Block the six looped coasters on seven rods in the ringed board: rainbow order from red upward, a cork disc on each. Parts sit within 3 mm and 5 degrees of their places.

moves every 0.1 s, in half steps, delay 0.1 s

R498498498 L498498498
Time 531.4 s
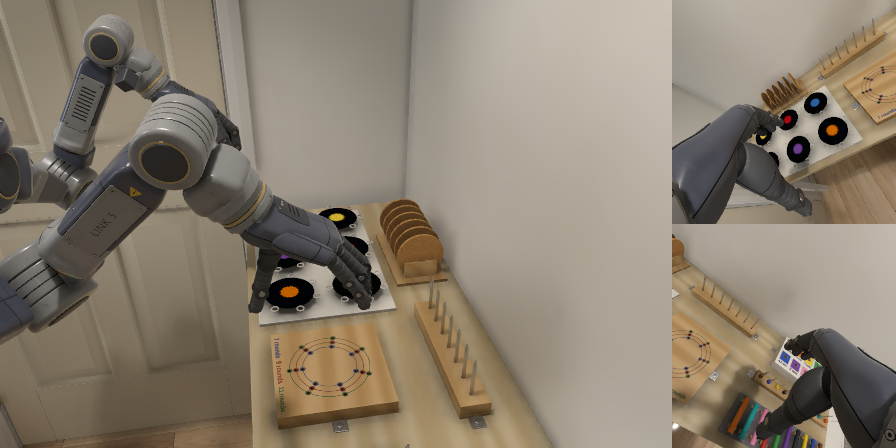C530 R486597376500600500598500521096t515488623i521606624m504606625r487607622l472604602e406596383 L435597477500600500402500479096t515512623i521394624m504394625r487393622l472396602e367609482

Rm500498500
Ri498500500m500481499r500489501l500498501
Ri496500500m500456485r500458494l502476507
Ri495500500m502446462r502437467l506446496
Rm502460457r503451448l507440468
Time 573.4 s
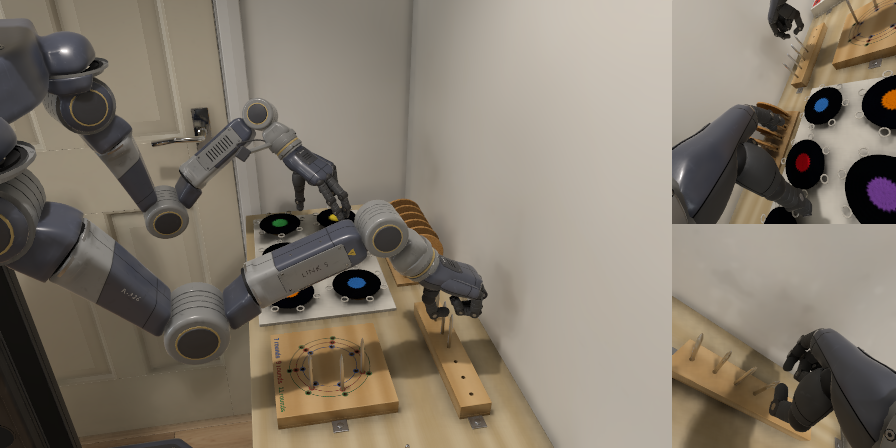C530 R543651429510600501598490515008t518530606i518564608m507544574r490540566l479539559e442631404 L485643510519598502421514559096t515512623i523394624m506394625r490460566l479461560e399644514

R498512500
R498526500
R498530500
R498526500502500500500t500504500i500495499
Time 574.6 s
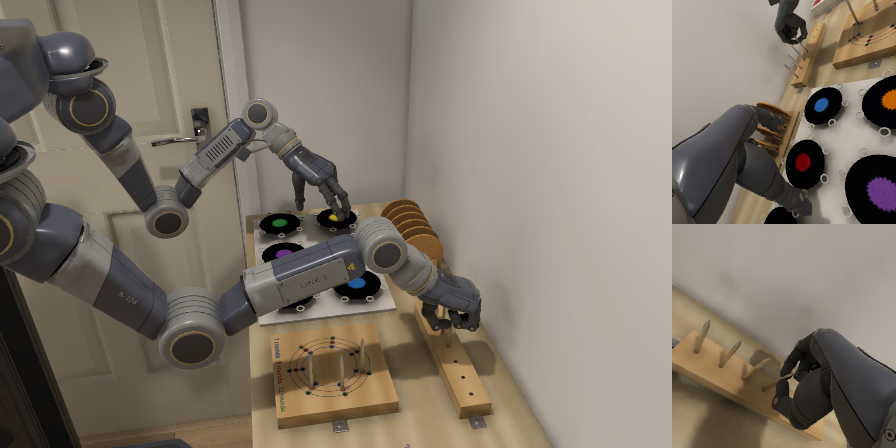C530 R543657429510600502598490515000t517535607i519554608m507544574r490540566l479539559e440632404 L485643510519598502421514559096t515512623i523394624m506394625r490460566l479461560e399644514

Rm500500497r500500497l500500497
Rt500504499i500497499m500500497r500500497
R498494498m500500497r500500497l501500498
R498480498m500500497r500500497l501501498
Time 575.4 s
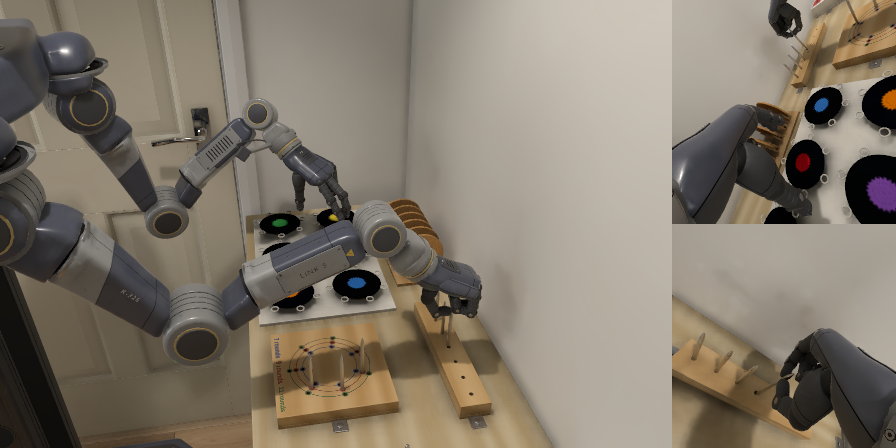C530 R541647429510600502598490515000t518536606i519553608m507544567r490541560l478540554e442631404 L485643510519598502421514559096t515512623i523394624m506394625r490460566l479461560e399644514

R430484496484500499500
R412498496482500498500
R404504496482500498500
R400506495480500498500
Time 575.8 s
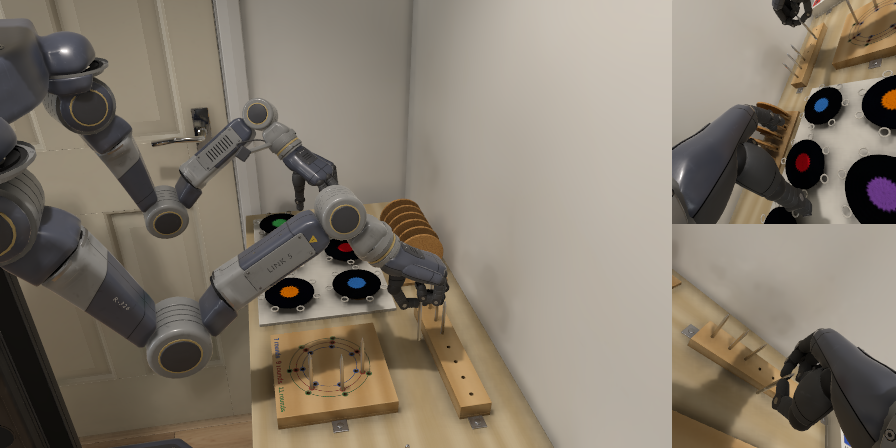C530 R524646428512599489598490516000t518536606i519553608m507544567r490541559l478540554e431639403 L485643510519598501421514559096t515512623i523394624m506394625r490460566l479461560e399644514

R400506495480500498500
R400506493480500498500
R400506493480500498500
R398506495480500498500
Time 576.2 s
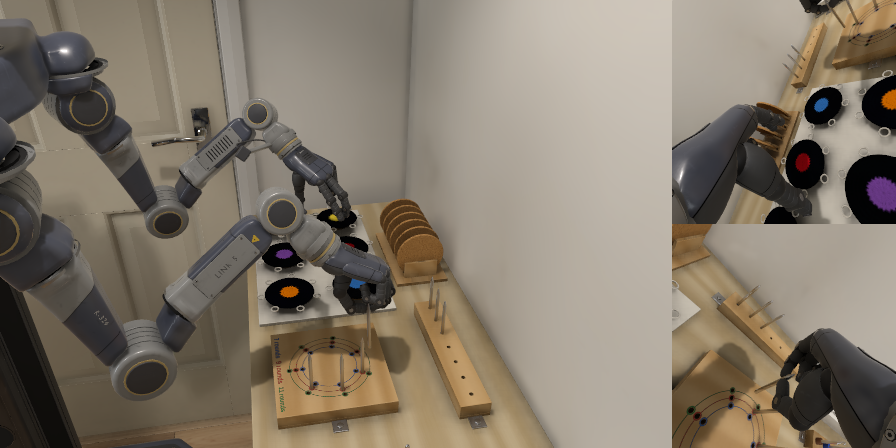C530 R502647426514596475598490517000t518536606i519553608m507544567r490541559l478540554e417646400 L485643510519598501421514559096t515512623i523394624m506394625r490460566l479461560e399644514

R400506495480500498500
R406506494482500498500
R416506495484500499500
R436504496486500501500
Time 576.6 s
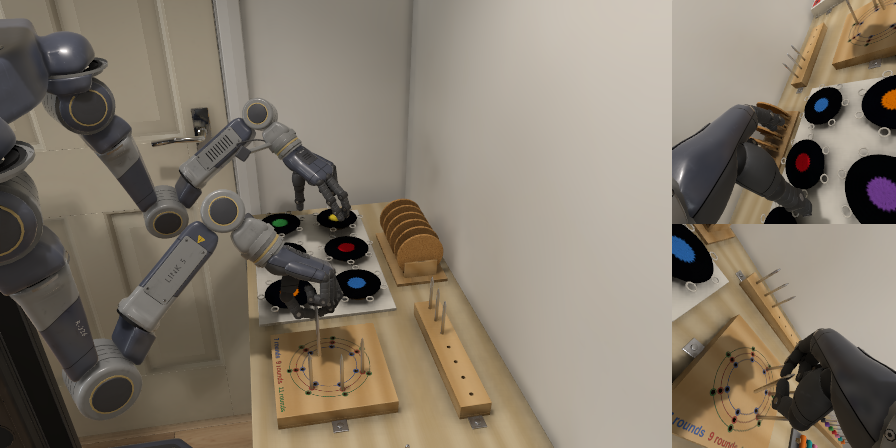C530 R482648424516591463598490519000t518536606i519553608m507544567r490541559l478540554e404649395 L485643510519598501421514559096t515512623i523394624m506394625r490460566l479461560e399644514

R456502498490500501500
R478502498
hold
hold
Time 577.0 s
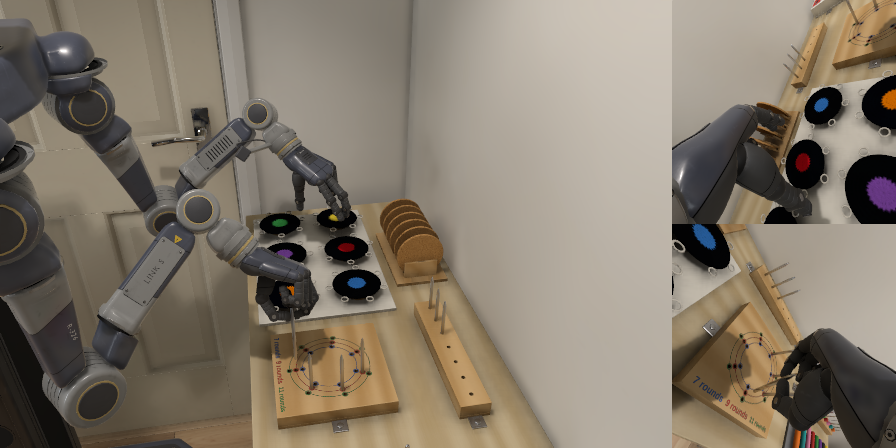C530 R476648424516590459598491519000t518536606i519553608m507544567r490541559l478540554e401650393 L485643510519598501421514559096t515512623i523394624m506394625r490460566l479461560e399644514

hold
R498508500
R496516500
R496518500
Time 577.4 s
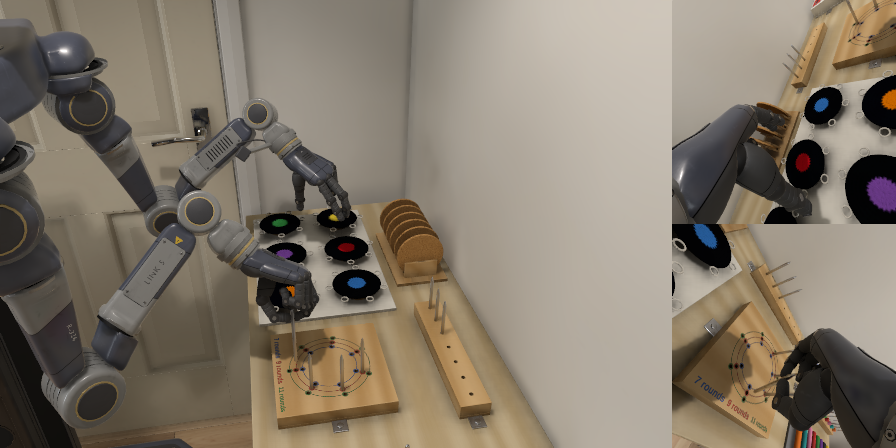C530 R476650424516590459598492519000t518536606i519553608m507544567r490541559l478540554e400650392 L485643510519598502421514559096t515512623i523394624m506394625r490460566l479461560e399644514

R496518500
R498514500
R498508500
R498504498
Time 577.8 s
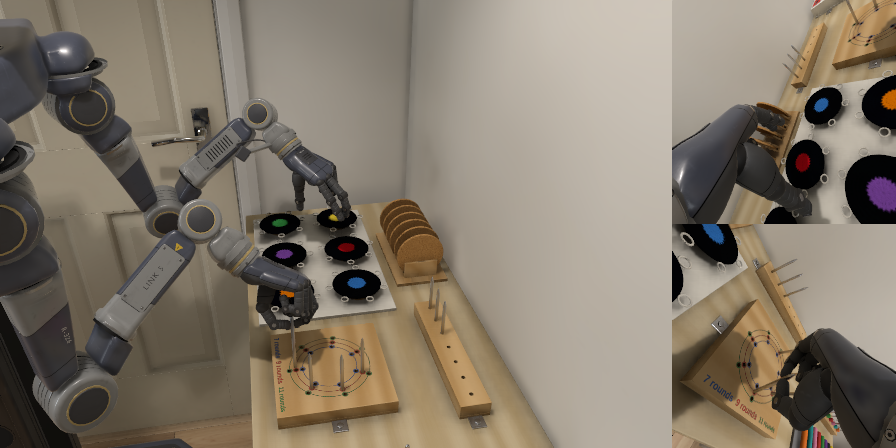C530 R476653424516590459598492519000t518536606i519553608m507544567r490541559l478540554e398650391 L485643510519598502421514559096t515512623i523394624m506394625r490460566l479461560e399644514

R498504498
R498504498
hold
R498502500
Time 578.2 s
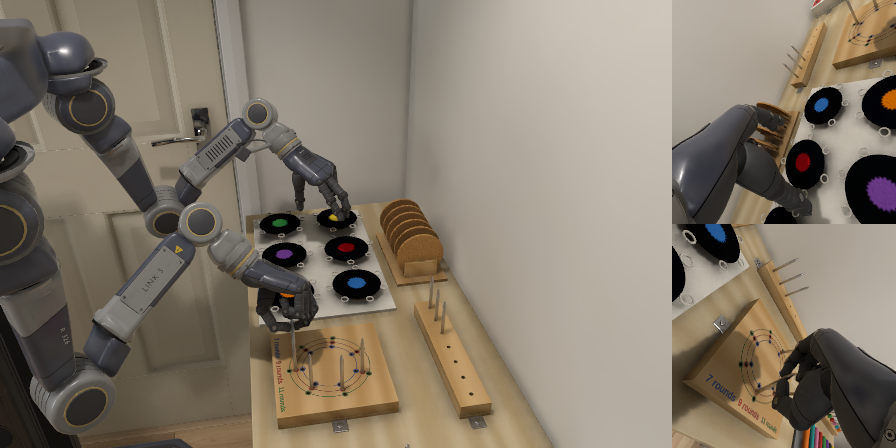C530 R476654424516590458598492519000t518536606i519553608m507544567r490541559l478540554e398650391 L485643510519598502421514559096t515512623i523394624m506394625r490460566l479461560e399644514

R498504498
R498502496506500501500
R501498490514500501500
R501498484522500502500
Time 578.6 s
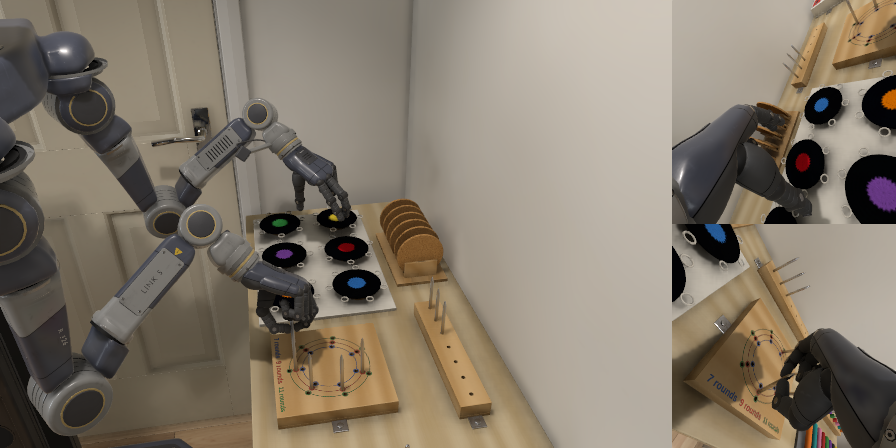C530 R476654424515592463598491519000t518536606i519553608m507544567r490541559l478540554e396650390 L485643510519598501421514559096t515512623i523394624m506394625r490460566l479461560e399644514

R500498480528502504500t500503499i501497498r500501499
R500498478532500505500
R502498476532500505500
R502498478530500505500
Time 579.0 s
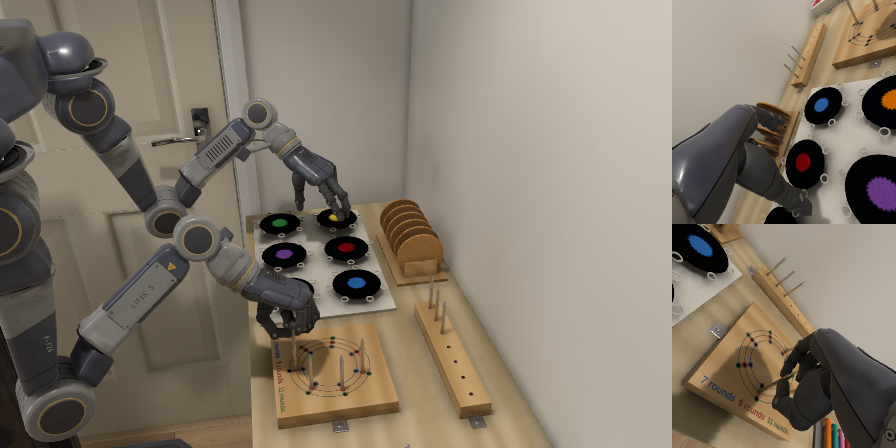C530 R476654420512598485598491516000t517536606i519553607m507544567r490542559l478540554e391650388 L485643510519598501421514559096t515512623i523394624m506394625r490460566l479461560e399644514

R502500480528500504500
R499502486522500502500
R499504492514500501500
R498510496
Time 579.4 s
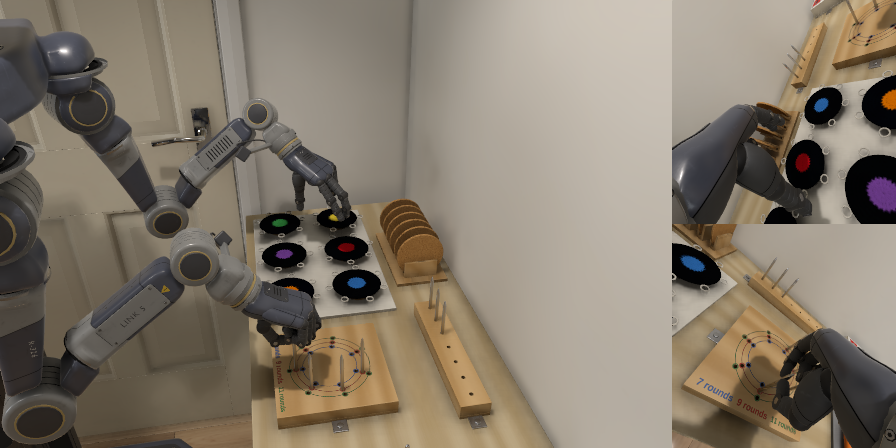C530 R477655418509600501598491515000t517536606i519553607m507544567r490542559l478540554e387650387 L485643510519598502421514559096t515512623i523394624m506394625r490460566l479461560e399644514

R498518498
hold
R498504498
R498500500
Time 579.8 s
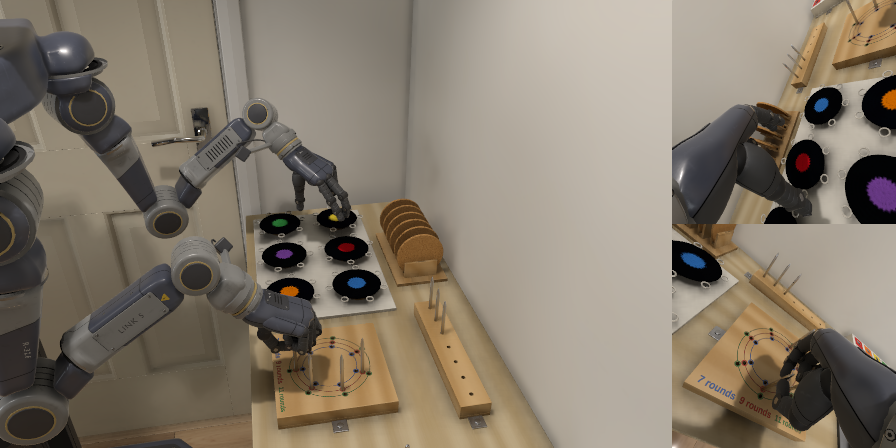C530 R477657417509600501598491515000t517536606i519553607m507544567r490542559l478540554e385650387 L485643510519598502421514559096t515512623i523394624m506394625r490460566l479461560e399644514

hold
R498498500
hold
Rt500501499i500498499
R498500500t500501500i500499500
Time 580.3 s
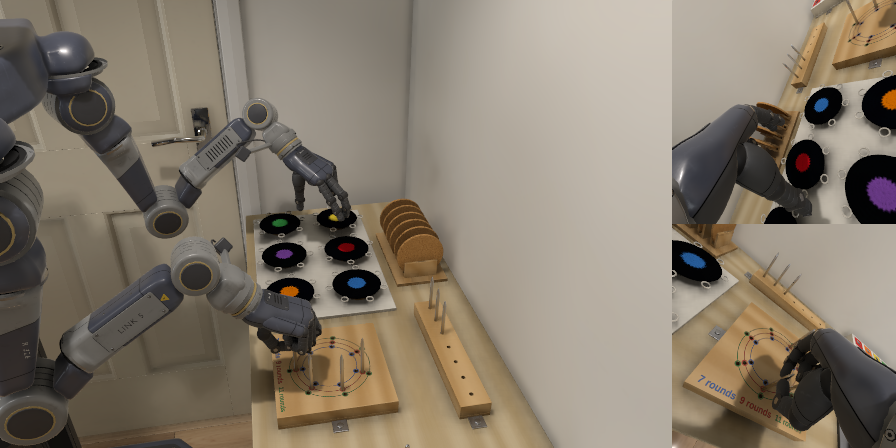C530 R477657417509600501598491515000t517536606i519553608m507544567r490542559l478540554e385650387 L485643510519598502421514559096t515512623i523394624m506394625r490460566l479461560e399644514

Rt500498500i500502500
Rt500497501i500503500
Rt500496501i500504500
Rt500494500i499508500m500500502r500500502l500500501
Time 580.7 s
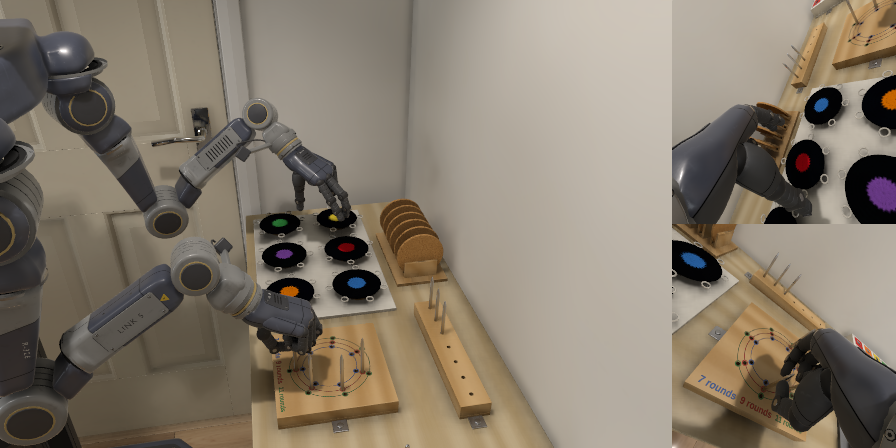C530 R477658418509600501598491515002t517533607i519556608m507544567r490542559l478540554e385650387 L485643510519598502421514559096t515512623i523394624m506394625r490460566l479461560e399644514

R500490498t500497499i499507500m500500505l500500503
R498470498i499505500m499500506
R502454500r500500502l500500503
R512446505m500500503
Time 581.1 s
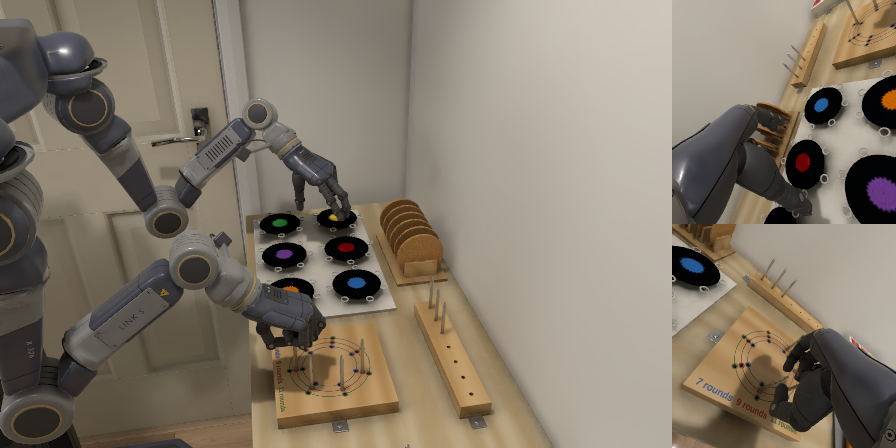C530 R477652418509600501598491515008t517530606i518563608m506544573r490542561l478540557e389650388 L485643510519598502421514559096t515512623i523394624m506394625r490460566l479461560e399644514

R533454511r500500502
R563478519m500500501r500500502l501500501
R584496525
R594500528r500500502
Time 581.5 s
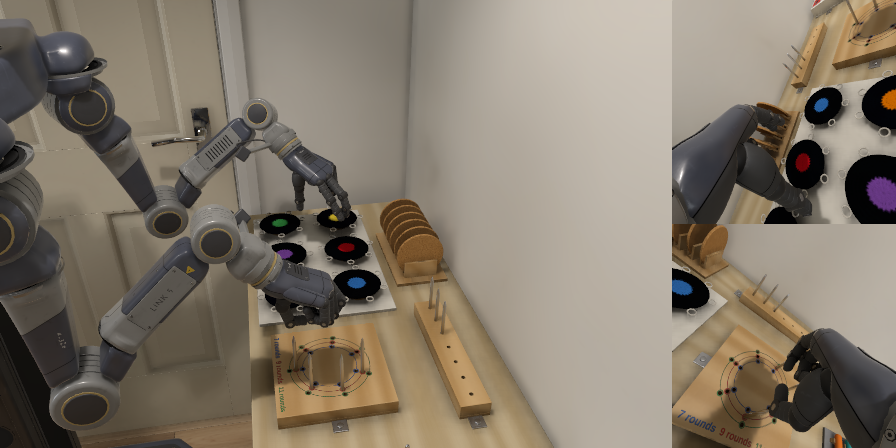C530 R490646422509600501599491515008t517530606i518563608m506544574r490541564l479540559e406649394 L485643510519598502421514559096t515512623i523394624m506394625r490460566l479461560e399644514

R596500528l500499501
R596500528r500499501
R596500528r500499501
R596500528
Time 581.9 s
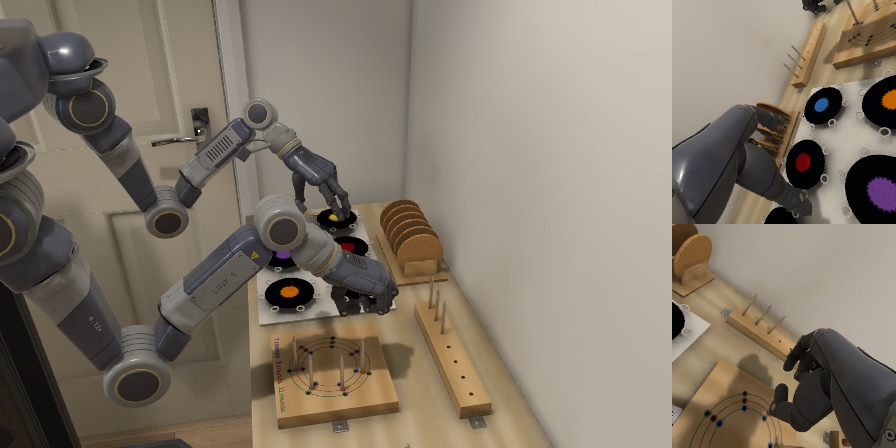C530 R511646428508600501599492515008t517530606i518563608m506544574r490541565l478539559e423643400 L485643510519598502421514559096t515512623i523394624m506394625r490460566l479461560e399644514

R596500528
R594500528
R584504525
R571510520
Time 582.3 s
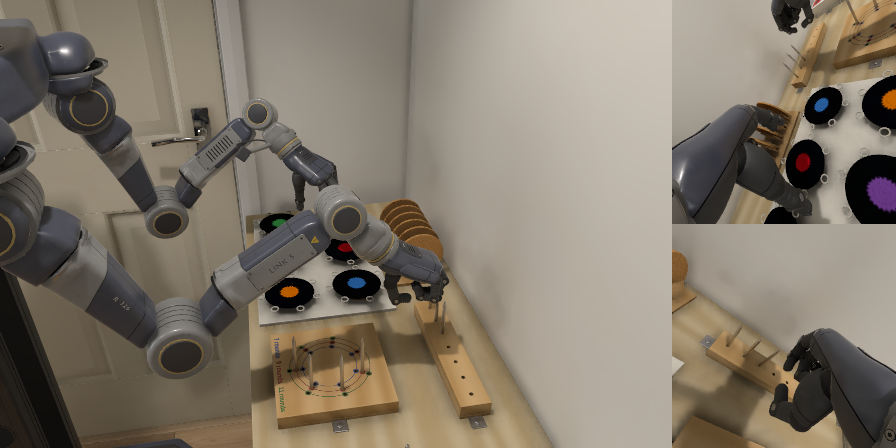C530 R532647435508600501599492515008t517530606i518563608m506544574r490540566l478539560e438634404 L485643510519598502421514559096t515512623i523394624m506394625r490460566l479461560e399644514

R553514515
R537518511
R522516506
hold
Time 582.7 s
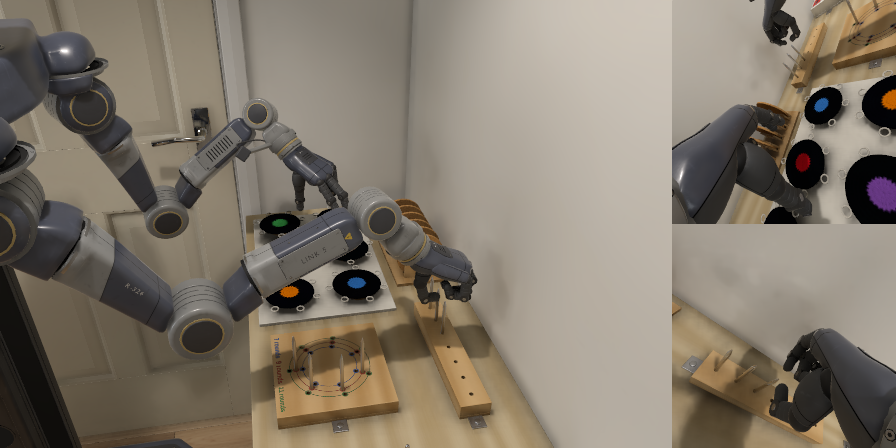C530 R541650438509600501599491515008t517530606i518563608m506544574r490540566l478539560e443629406 L485643510519598502421514559096t515512623i523394624m506394625r490460566l479461560e399644514

hold
hold
R498514500
R498528500502500498500
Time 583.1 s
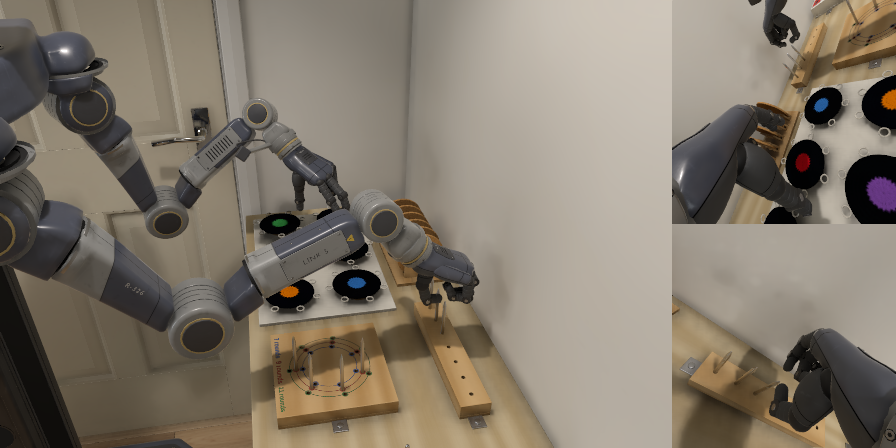C530 R542652438509600501598491515008t517530606i518563608m506544574r490540566l478539560e443630406 L485643510519598502421514559096t515512623i523394624m506394625r490460566l479461560e399644514

R498530500
R498524498t500504500i500496500
R498514498t500505500i500495500
R498506498i500495500
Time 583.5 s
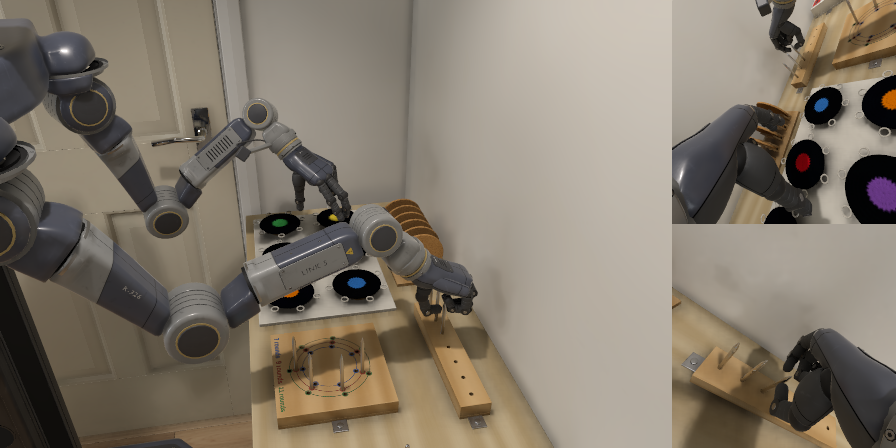C530 R542657438510599502598490515004t517533606i518561608m506544574r490540566l478539560e441631405 L485643510519598502421514559096t515512623i523394624m506394625r490460566l479461560e399644514

Ri500495500
Rt500501500i501495500
Rt500502500i501495500
Rt500503500i501495499
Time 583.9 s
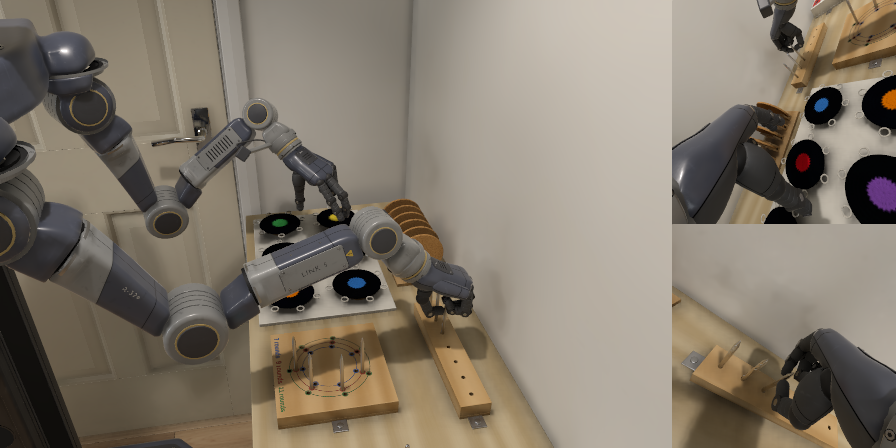C530 R542658438510599502598490515000t517535606i519555608m506544574r490540566l478539560e441631405 L485643510519598502421514559096t515512623i523394624m506394625r490460566l479461560e399644514

Rt500499500i500498499
Rt500501499i500498498m500500499r500500499l500500499
Ri500498498m500500497r500500497l501500497
Rt501503498i501497498
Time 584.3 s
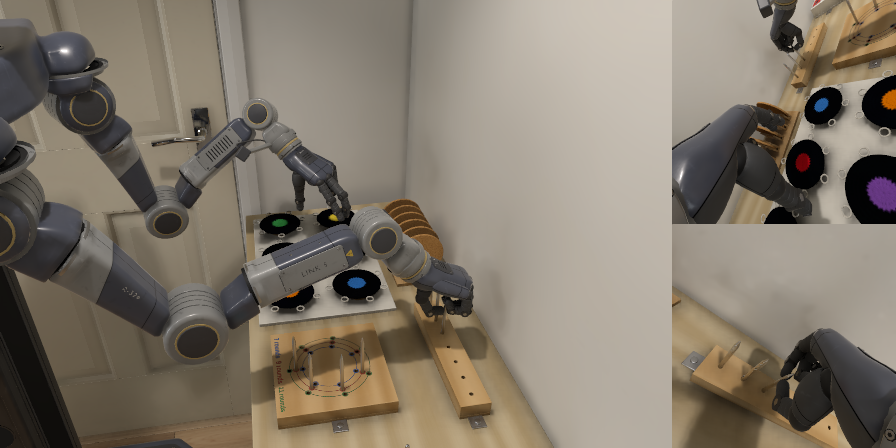C530 R542657438510599502598490515000t517535606i519553607m506544573r490540564l479539558e441631405 L485643510519598502421514559096t515512623i523394624m506394625r490460566l479461560e399644514

R496496500i501497499m500500497r500500497l501500497
R496478500m500500497r500500497
R496458498m500500497l500501498
R488446497498500500500t500503499m500500497r499501498
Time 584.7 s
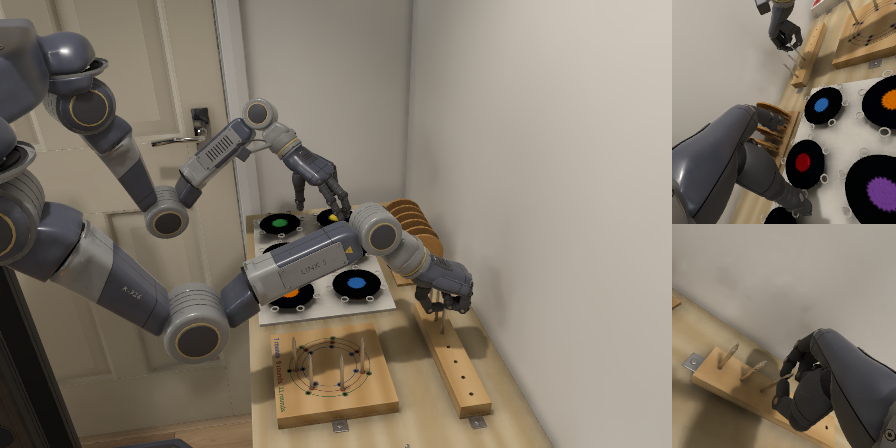C530 R541653438510599502598490515000t518536606i520553608m506544569r491540561l479539555e442631405 L485643510519598502421514559096t515512623i523394624m506394625r490460566l479461560e399644514

R474446496494500499500l500501499
R446466497484500497500
R420492497472500496500
R402504498466500497500
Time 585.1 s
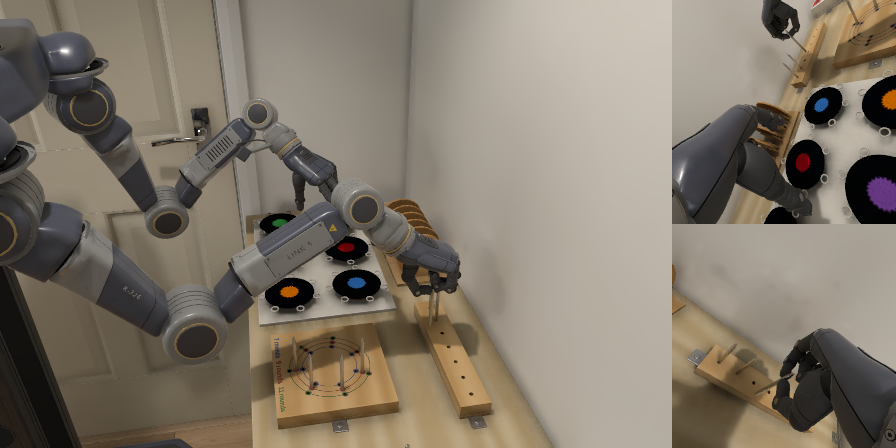C530 R531646437512599490598489516000t517536606i520553608m506544567r490541560l479540554e437634406 L485643510519598501421514559096t515512623i523394624m506394625r490460566l479461560e399644514

R394508495464500497500
R394510495466500495500
R402510494468500495500
R426508496474500498500
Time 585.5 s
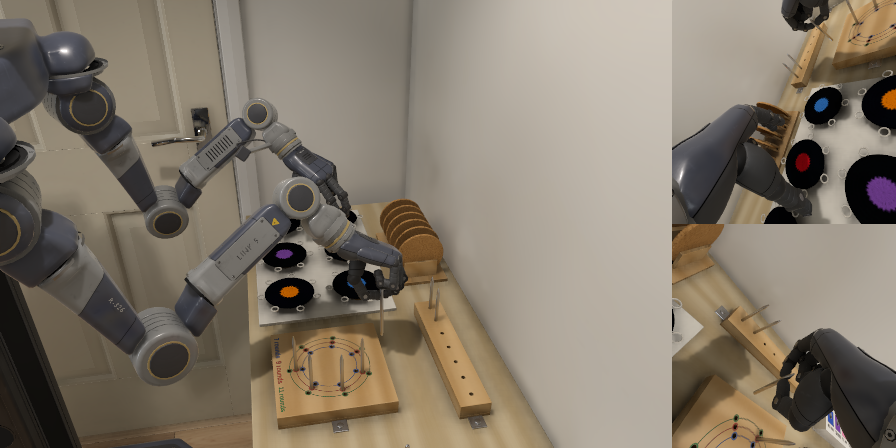C530 R509647435516593466598490518000t517536606i520553608m506544567r490541560l479540554e424642403 L485643510519598501421514559096t515512623i523394624m506394625r490460566l479461560e399644514

R450506498482500500500
R474504498
hold
hold
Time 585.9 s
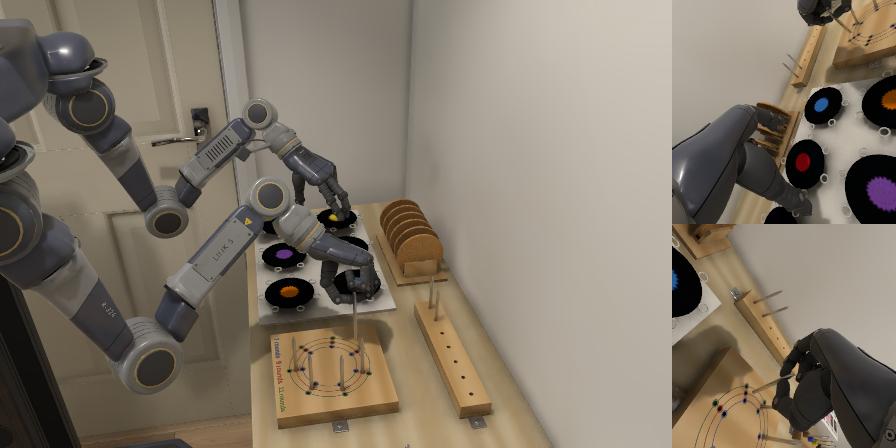C530 R502648434516590459598491519000t517536606i520553608m506544567r490541560l479540554e421644402 L485643510519598501421514559096t515512623i523394624m506394625r490460566l479461560e399644514

hold
R498508500
R498516500
R498518498
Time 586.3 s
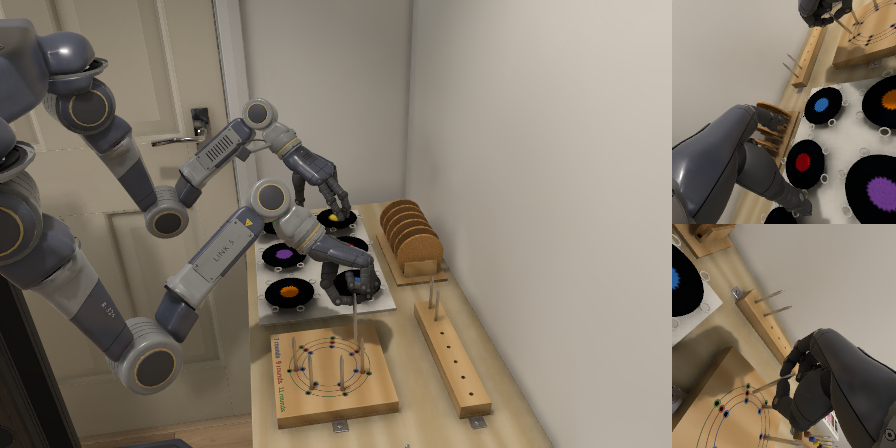C530 R502650434516590459598491519000t517536606i520553608m506544567r490541560l479540554e420644402 L485643510519598502421514559096t515512623i523394624m506394625r490460566l479461560e399644514

R498514498
R498510498
R498508500
R498506498
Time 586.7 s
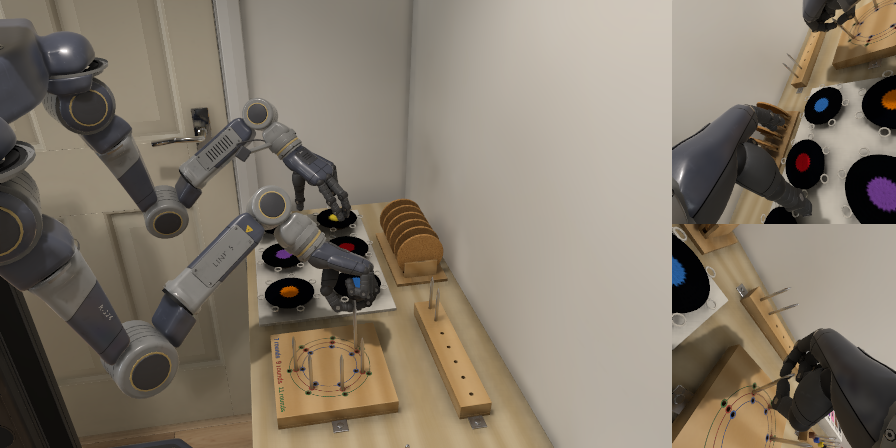C530 R502653434516590459598491519000t517536606i520553608m506544567r490541560l479540554e419645401 L485643510519598502421514559096t515512623i523394624m506394625r490460566l479461560e399644514

R498504498
R498504498
hold
R498502500
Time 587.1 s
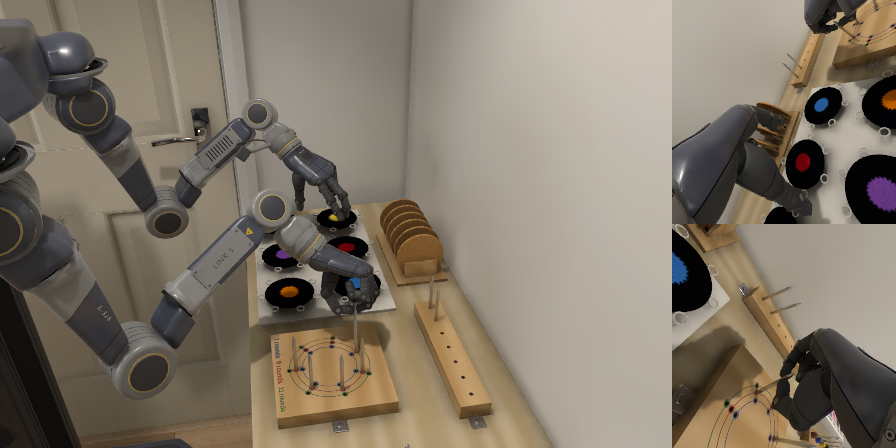C530 R502654434516590459598491519000t517536606i520553608m506544567r490541560l479540554e419645401 L485643510519598501421514559096t515512623i523394624m506394625r490460566l479461560e399644514

R498502498
R499500494506500499500
R499498490512500501500
R499498486520500504500
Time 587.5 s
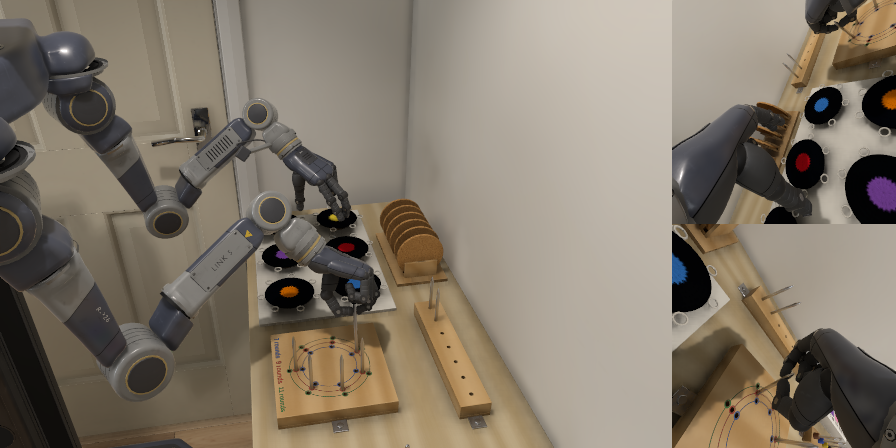C530 R502654434516592463598491519000t517536606i520553608m506544567r490541560l479540554e418645400 L485643510519598501421514559096t515512623i523394624m506394625r490460566l479461560e399644514

R502498480528500504500
R502498476532500505500
R500500476532500505500
R500500478530500505500
